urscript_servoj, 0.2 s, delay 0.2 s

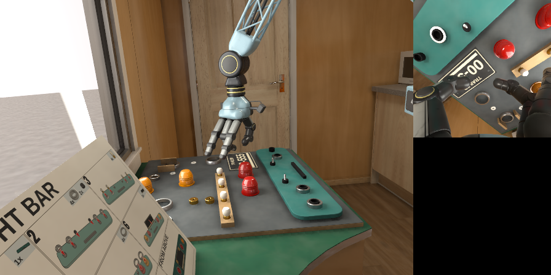R joints 4 38 -5 110 6 32 -75, 674 -90 86, 0 0 -100, 49 87 0, 44, tips 0 -35 158, 30 124 157, 0 33 160, -30 124 157. Torso joints 591. Base. Camera 549 847 381, 24 -94 -26, -97 -22 -9
servoj([0.0715, 0.6612, -0.0943, 1.9251, 0.1111, 0.5602, -1.3037])
rq_move(181)
set_thumb([0.000, -0.035, 0.158])
set_index([0.030, 0.124, 0.157])
set_middle([0.000, 0.033, 0.160])
set_ring([-0.030, 0.124, 0.157])
set_torso([0.591])
set_base([0.000, 0.000, 0.0000])

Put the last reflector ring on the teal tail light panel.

servoj([0.0971, 0.7712, 0.0296, 1.6811, -0.0226, 0.6793, -1.5713])
set_index([0.030, 0.125, 0.157])
set_middle([0.000, 0.032, 0.160])
set_ring([-0.030, 0.125, 0.157])
